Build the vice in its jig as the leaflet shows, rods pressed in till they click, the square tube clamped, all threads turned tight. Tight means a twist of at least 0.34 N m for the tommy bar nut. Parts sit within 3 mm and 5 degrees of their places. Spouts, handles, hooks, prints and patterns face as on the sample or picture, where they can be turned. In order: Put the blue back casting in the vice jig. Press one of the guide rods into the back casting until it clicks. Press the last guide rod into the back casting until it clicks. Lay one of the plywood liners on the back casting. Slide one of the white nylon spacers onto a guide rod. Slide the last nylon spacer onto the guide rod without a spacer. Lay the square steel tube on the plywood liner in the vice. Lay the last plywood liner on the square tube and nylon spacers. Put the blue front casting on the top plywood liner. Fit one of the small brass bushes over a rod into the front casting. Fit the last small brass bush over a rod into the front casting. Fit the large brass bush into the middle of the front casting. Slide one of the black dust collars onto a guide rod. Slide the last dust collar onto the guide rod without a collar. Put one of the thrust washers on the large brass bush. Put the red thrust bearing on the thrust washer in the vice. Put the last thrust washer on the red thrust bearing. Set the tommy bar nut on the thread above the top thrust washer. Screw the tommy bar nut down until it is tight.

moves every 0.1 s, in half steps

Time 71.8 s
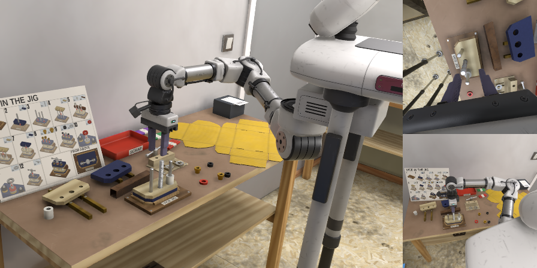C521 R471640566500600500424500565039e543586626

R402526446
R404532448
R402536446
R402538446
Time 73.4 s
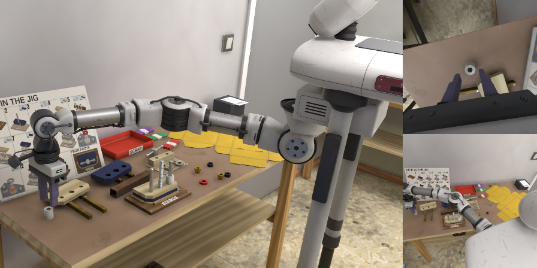C521 R403666528500600500424500565039e486606563

R496508499
hold
hold
R500516500
R500532500
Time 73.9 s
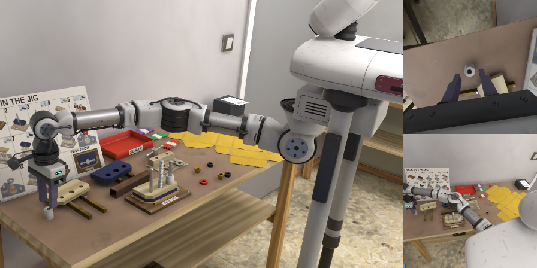C521 R403668528500600500424500565039e486607563

R500540500
R500532500
R500520500
hold
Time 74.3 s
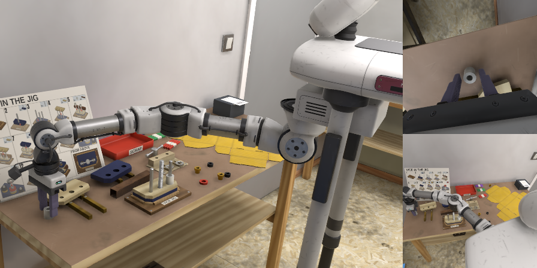C521 R403674528500600500424500565039e486610563

R500500500
R500498500500500500461
hold
hold
hold
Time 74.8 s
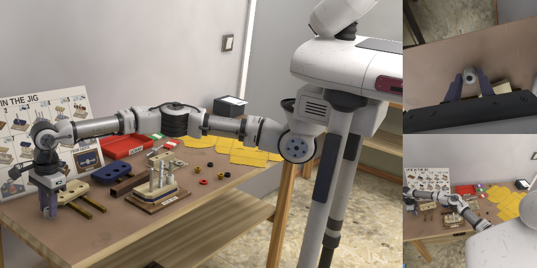C521 R403674528500600500424500565025e486610563

hold
hold
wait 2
R500486500
R503468501
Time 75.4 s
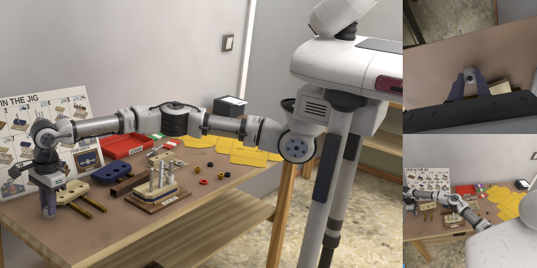C521 R403673528500600500424500565024e486610563

R510446505
R522432509
R543428518
R566434529
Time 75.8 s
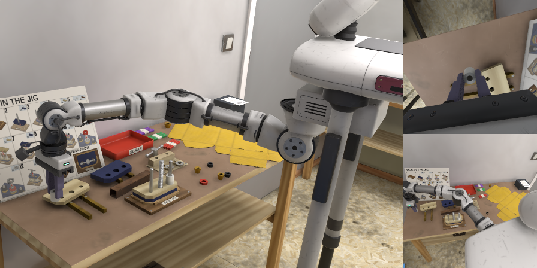C521 R409659531499600500424499565024e489602570

R584448538
R593462540
R597470539
R598472541
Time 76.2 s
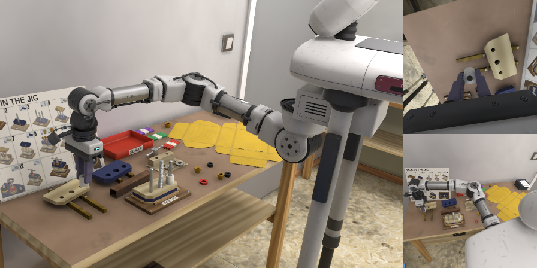C521 R428651539499600500424499565024e499594591

R598472541
R596474542
R596474542
R598474541
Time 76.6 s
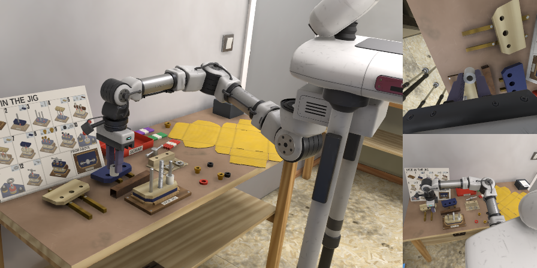C521 R447645547499600500424499565024e513589607

R596472542e575484560
R595474538e576488555
R585482535e570492547
R573490531
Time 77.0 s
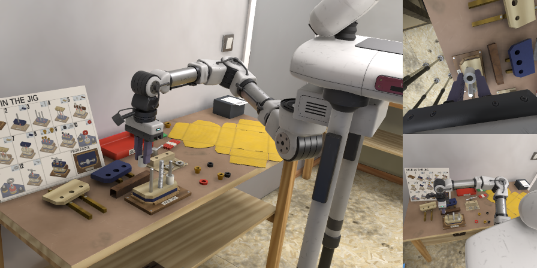C521 R466641555499600500424499565024e528586618

R551502522
R528512511
R510512505
hold
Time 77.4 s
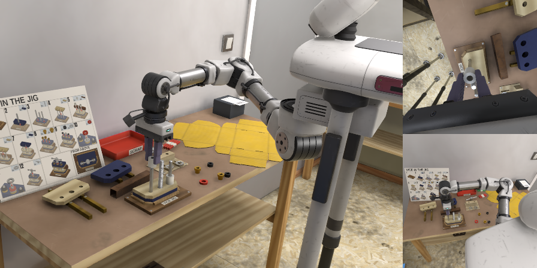C521 R471642557500600500424500565024e534586622

R500500500
hold
hold
R500504500
R500508500
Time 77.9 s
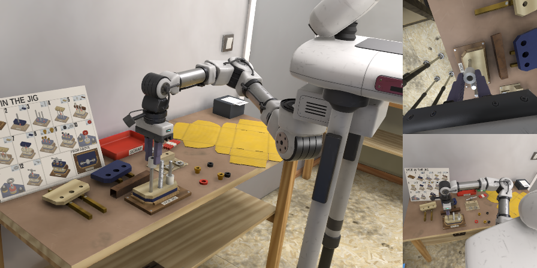C521 R471643557500600500424500565024e534586622

R500512500
R500512500499500503500
R500510500
R500508500
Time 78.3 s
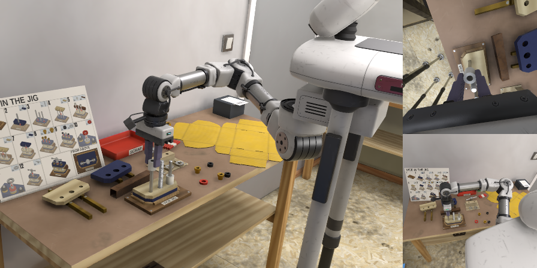C521 R471645557498600499424499565024e535587622

hold
hold
hold
R500514500
R500530500
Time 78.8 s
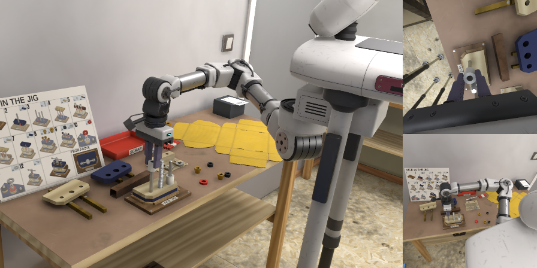C521 R471646557498600499424499565024e535588623

R500546500
R500554500
R500556500
R500550500
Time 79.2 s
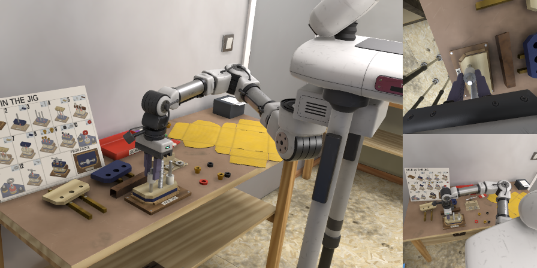C521 R471657557499600500424499565024e533593623

R500538500
R500528500
R500518500
R500514500
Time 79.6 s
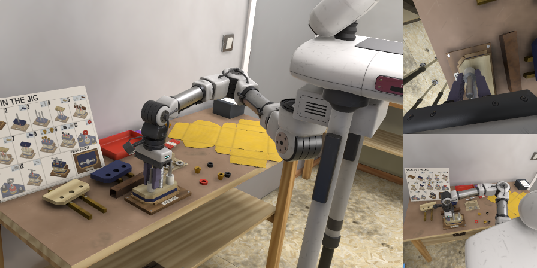C521 R471664557499600500424499565024e533596624

R500508500
hold
hold
R500502500500500500512
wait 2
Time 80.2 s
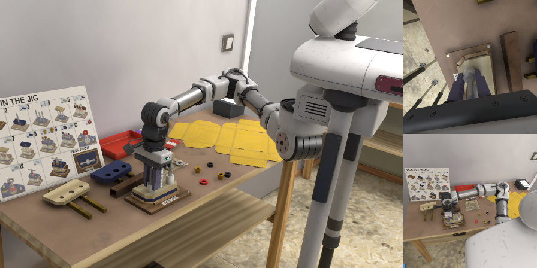C521 R471664557499600500424499565028e533596624

hold
hold
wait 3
R500486500
R500468500
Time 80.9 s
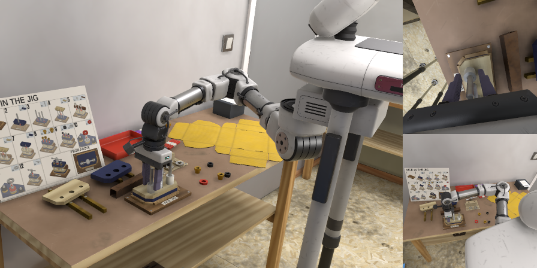C521 R471664557499600500424499565036e533596624

R500444500
R499428503502500499503
R496412508
R491408516499498498500
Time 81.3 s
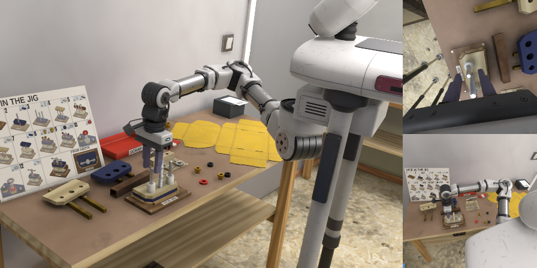C521 R471647558499600500424499565036e534589623

R477436542499496498500
R463478569500492500500
R455520582500490500500
R455546582500490500500
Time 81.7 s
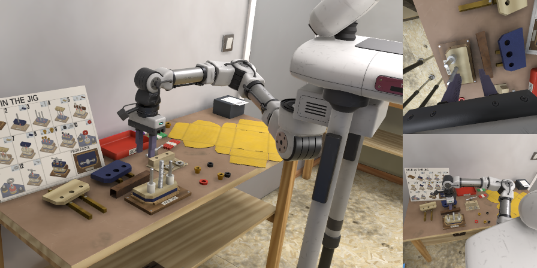C521 R463644572499600500420500560039e537588624

R460564572502492499500
R466576559502494499500
R478578540501494502500
R487572524501496502500
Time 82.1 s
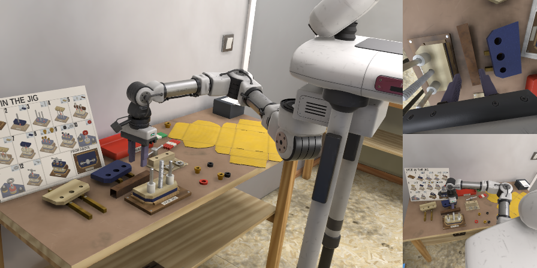C521 R458659583499600500418500557039e537597626

R495556510
R497538503
R500518500
hold
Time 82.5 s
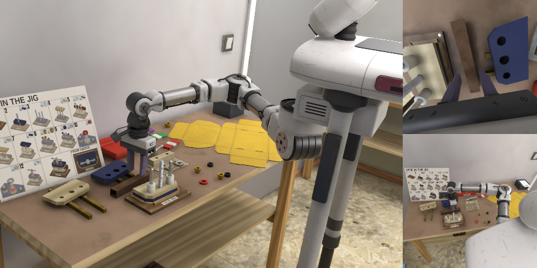C521 R457666584499600501417499556039e537601627

hold
hold
R498510501
R498520501
R500532500
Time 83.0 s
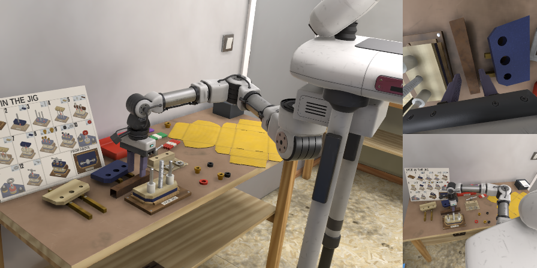C521 R457668584499600501417499556039e536602627

R500536500
R500532500
R500522500
R500512500
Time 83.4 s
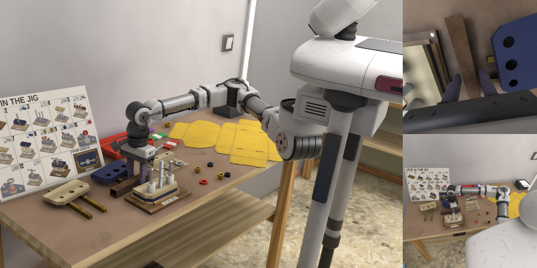C521 R457674584499600501417499556039e536605627

hold
hold
R500500500500500500461
hold
hold
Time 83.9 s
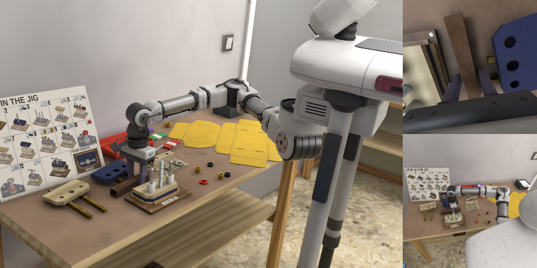C521 R457675584499600501417499556031e536605627

hold
hold
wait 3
R502486499
R502468499
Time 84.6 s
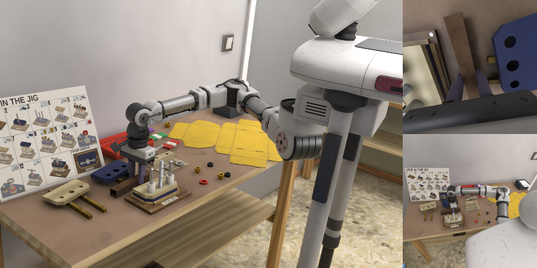C521 R457674584499600501417499556027e536605627

R503446497
R507428495500502500500e509474501
R519412489500504500500e515462501
R531406485500506500500
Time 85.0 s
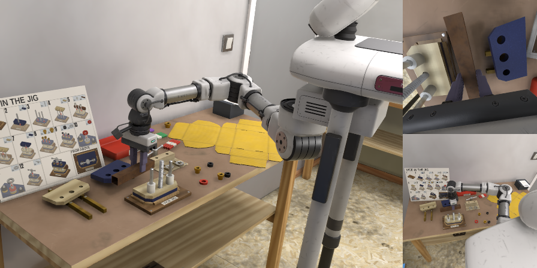C521 R459661583499600501418499558027e538599627

R545412477500508500500
R554422472500510500500
R555438469500510500500
R551456471499508498500
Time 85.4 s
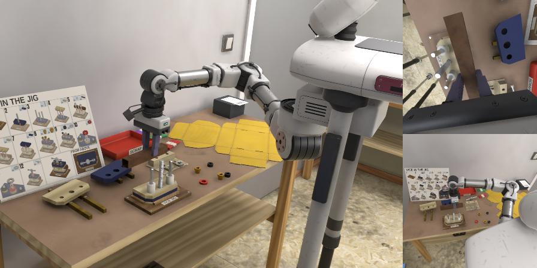C521 R469644577499600501422498563027e544590627

R539482479497506499500
R525500487
R511506494500502500500
R503502497
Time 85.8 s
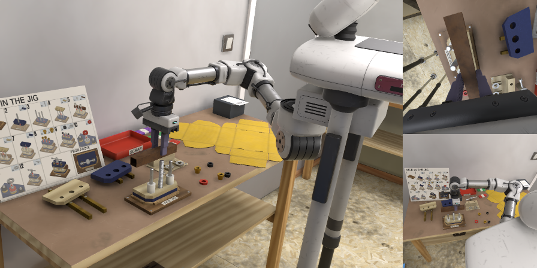C521 R475643574499600500424499565027e547588628

hold
R500498500
hold
R500502500498500501500
R500508500
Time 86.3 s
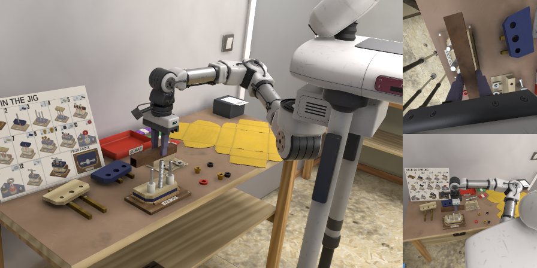C521 R475643574499600500424499565027e547588628

R500510500
R500510500
R500508500
R500508500
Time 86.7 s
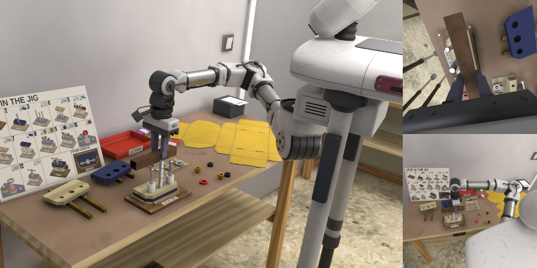C521 R475645574499600500424499565027e547589628

hold
hold
R500498500
hold
R500502500
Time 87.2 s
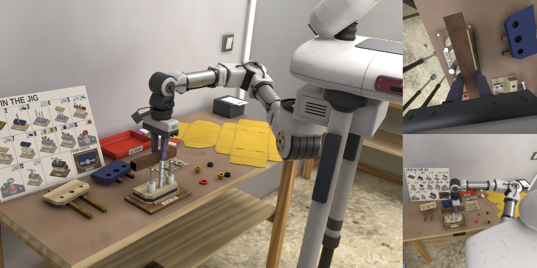C521 R475646574499600500424499565027e547590628

R500512500
R500526500
R500542500
R500552500
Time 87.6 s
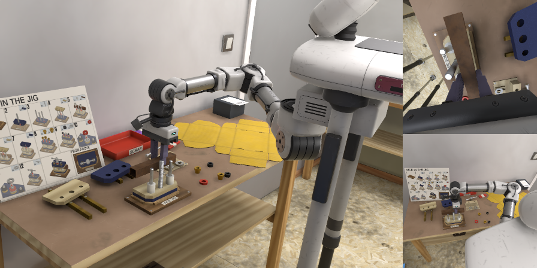C521 R475653574499600500424499565027e547592629

R500554500
R500548500
R502536499
R502524499
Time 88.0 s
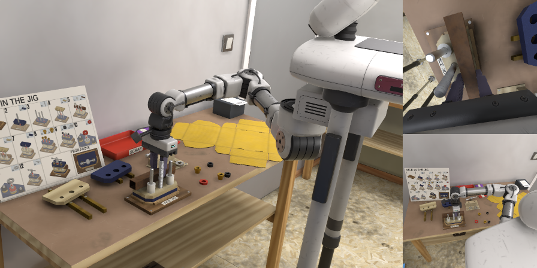C521 R475662574499600500424499565027e546597630

R500516500
R500512500
R500508500
hold
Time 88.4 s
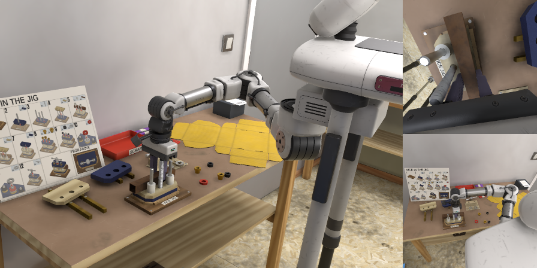C521 R475665574499600500424499565027e546598630

hold
R500502500500500500510
R500502500500500500504
hold
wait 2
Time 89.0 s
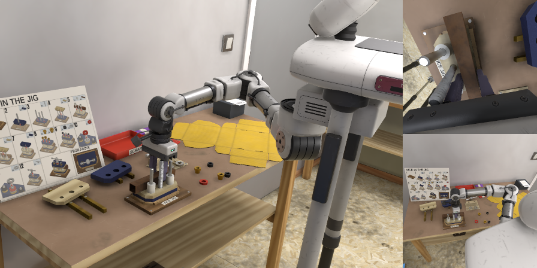C521 R475665574499600500424499565031e546598630

hold
hold
R500484500
R500464500
R499440503
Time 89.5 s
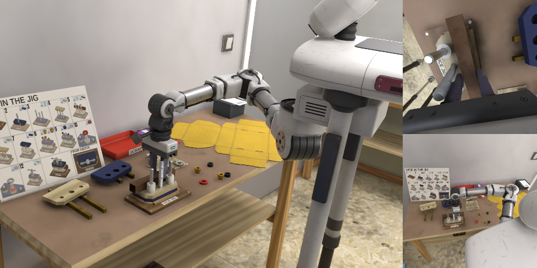C521 R475662574499600500424499565031e546597630

R498424501500500500540
R486416497500498500540
R469422492500498500540
R438460482499494498540
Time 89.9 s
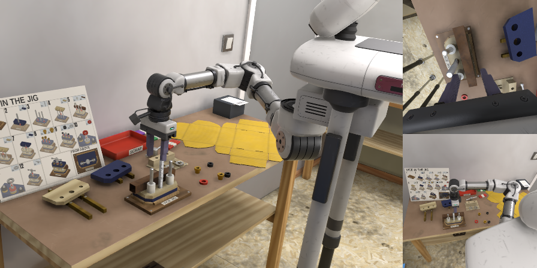C521 R472646574499600501423499564053e545589627

R409498472499492498532
R395524470500492500500
R394534473501492502500
R397536474501490502500
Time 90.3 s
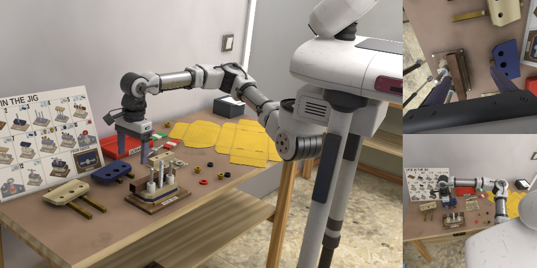C521 R452648568500600500420500560085e527591619

R396534472500490500500
R394534473500492500500
R394536473501492502500
R396536472501490502500
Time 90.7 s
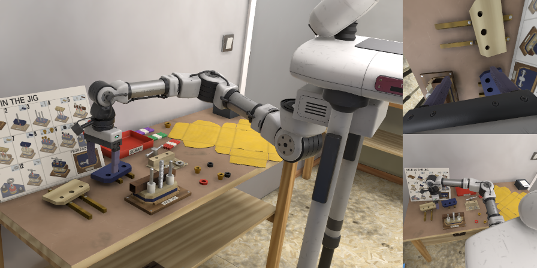C521 R431654563500600500416500555085e510597606

R398534471501490502500
R408536476501492502500
R423538481501494502500
R449536489
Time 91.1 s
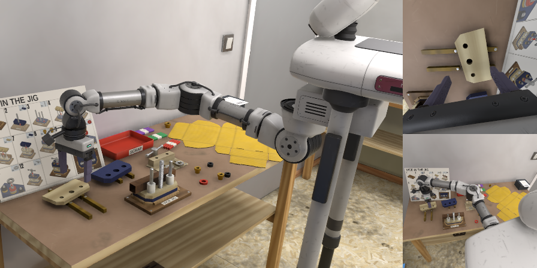C521 R414660558500600500413500550085e497603590

R472530493501498502500
R489518500
hold
hold
